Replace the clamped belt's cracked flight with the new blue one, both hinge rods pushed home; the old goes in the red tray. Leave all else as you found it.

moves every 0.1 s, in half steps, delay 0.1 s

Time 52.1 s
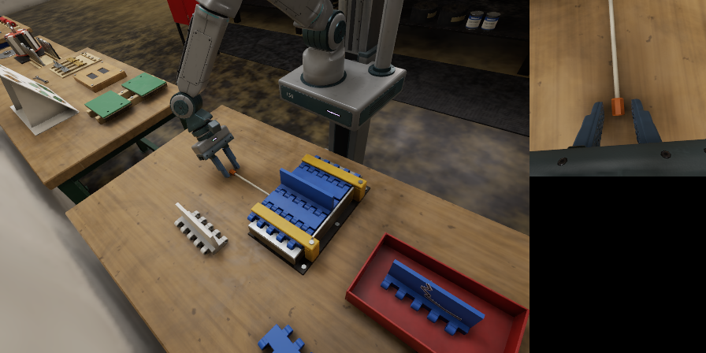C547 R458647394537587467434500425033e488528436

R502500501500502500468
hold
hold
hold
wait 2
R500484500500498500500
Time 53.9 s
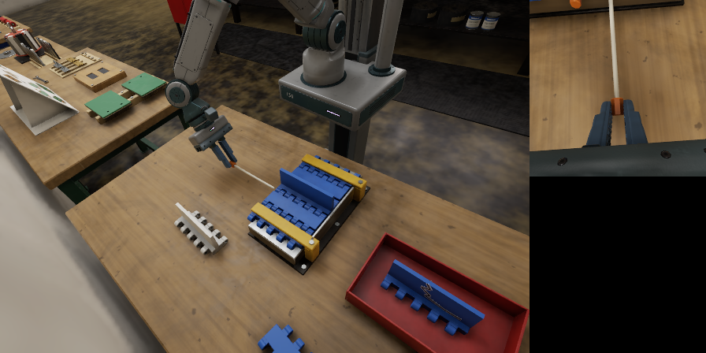C547 R460637393539586466434500425013e492523439

R507500493
R511500490
R514498490
R515498488
R515500488
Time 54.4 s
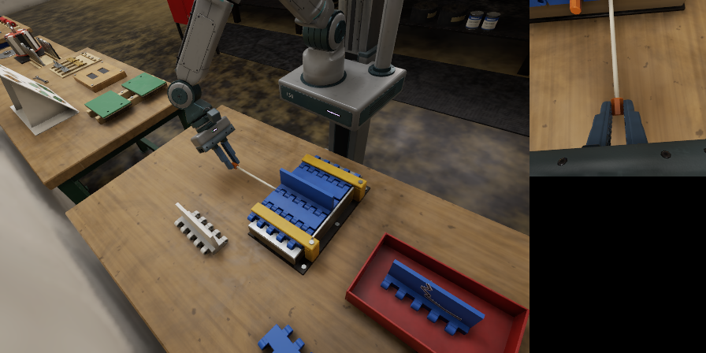C547 R462637391539586466434500425013e493523439

R511500490
hold
hold
hold
R516500486
R532500473
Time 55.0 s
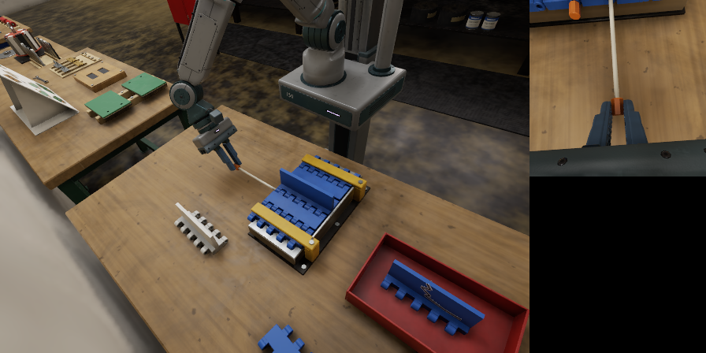C547 R463637390539586466434500425013e494522438

R551500454
R563500443
R572500437
R573500435e539498473
R571500439
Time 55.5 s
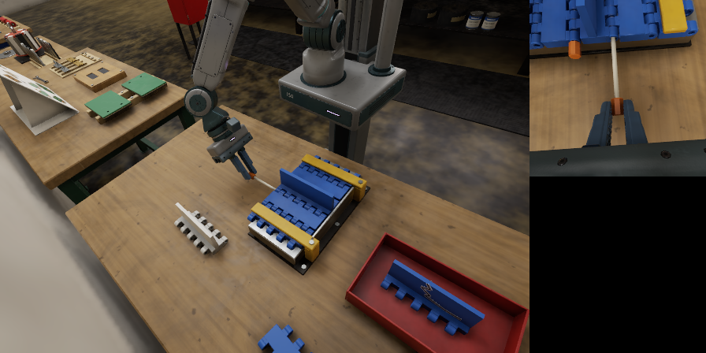C547 R476637378539586466434500425013e500521435

R565500444
R549500458
R534500470
R526500479
R521500483
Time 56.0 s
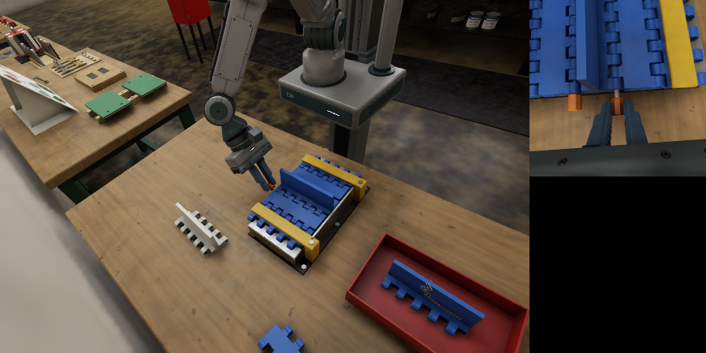C547 R488637368539586466434500425013e506521430

R515500488
hold
R504500498
R502500501498500499519
hold
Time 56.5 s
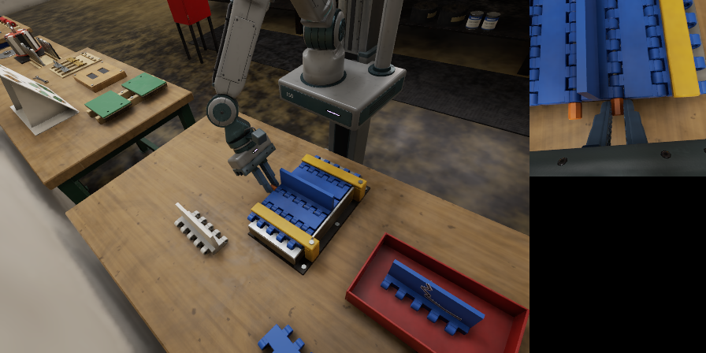C547 R489637366538586466434500425013e507521430

R500500500
hold
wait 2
R499500502
hold
hold
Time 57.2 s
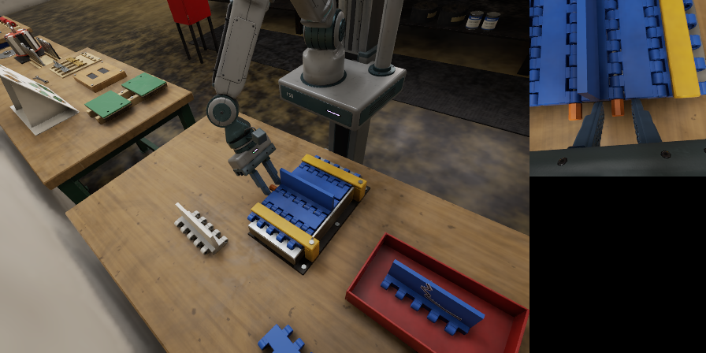C547 R489637366539585466434500425032e507521430

R499500502
hold
hold
hold
R491490511500500500507
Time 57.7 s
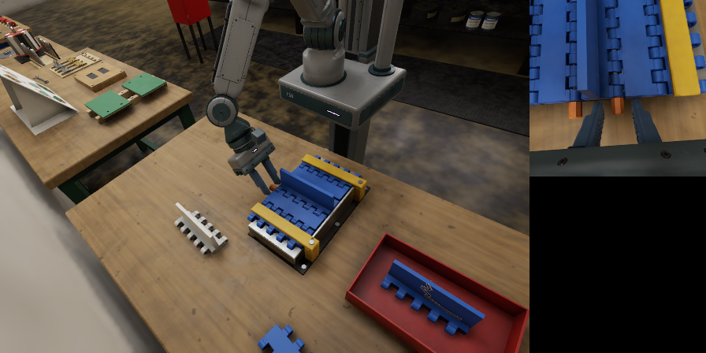C547 R489637367539585465434500425032e507521430

R477476521500500500519
R462452533
R455432540501500498509
R454416542
R458414539
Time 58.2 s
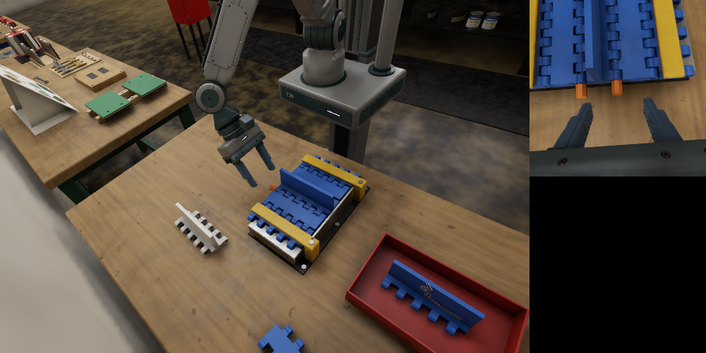C547 R482628372539585466434500425060e507517435

R469430530
R480452520
R489476510
hold
hold
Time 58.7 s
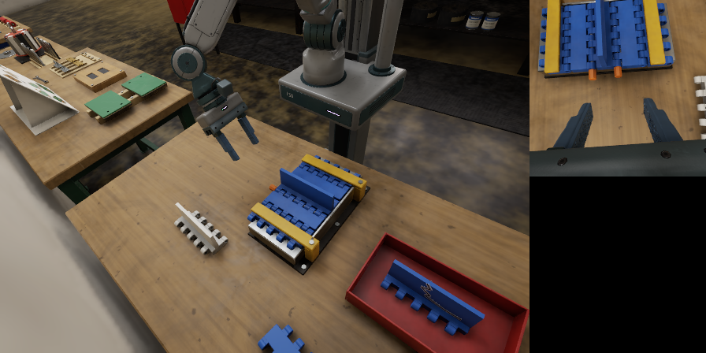C547 R475613379539585466434500425060e508511443

hold
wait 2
R501500498
hold
R503500499
hold
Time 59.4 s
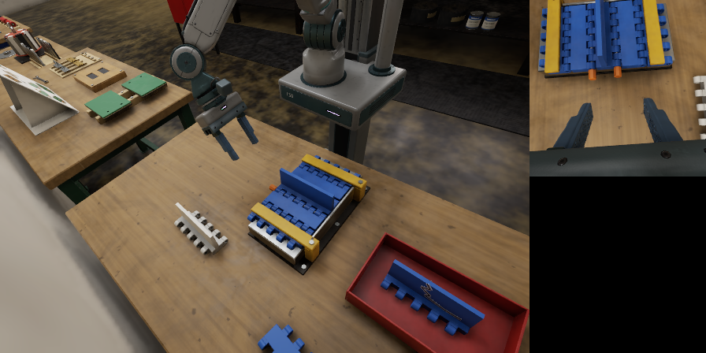C547 R475613379539585466434500425060e508511443

hold
hold
hold
hold
hold
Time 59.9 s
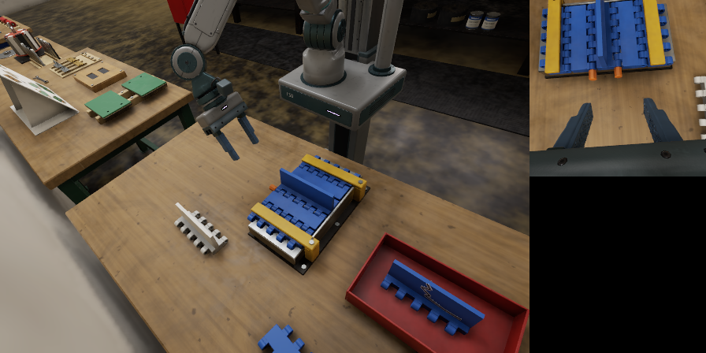C547 R475613379539585466434500425060e508511443

hold
hold
hold
hold
hold
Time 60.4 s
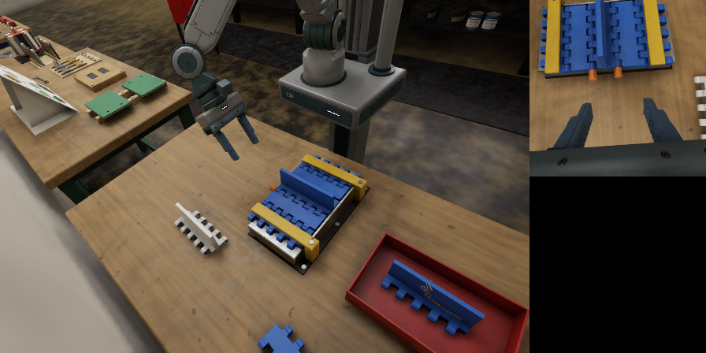C547 R475613379539585466434500425060e508511443

done
